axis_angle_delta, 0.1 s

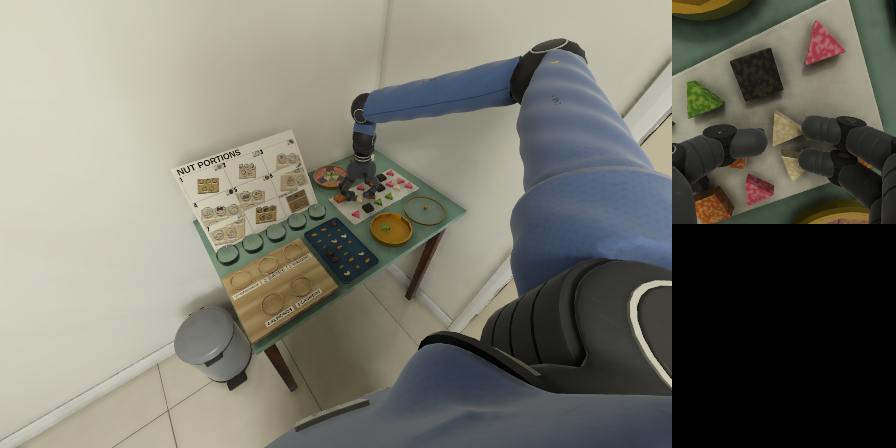R 779 -500 831, 0 0 -100, 33 94 0, 26, tips 0 -25 158, 15 23 160, -15 24 160. Base. Camera 127 -46 1540, 59 -32 -74, -47 -88 0

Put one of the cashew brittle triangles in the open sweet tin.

position: -0.1 0.0 -0.3; gripper: 2.4; thumb: 0.0 0.3 0.0; index: 0.0 -0.2 0.0; middle: 0.0 -0.2 0.0
base: 0.0 0.0 0.0
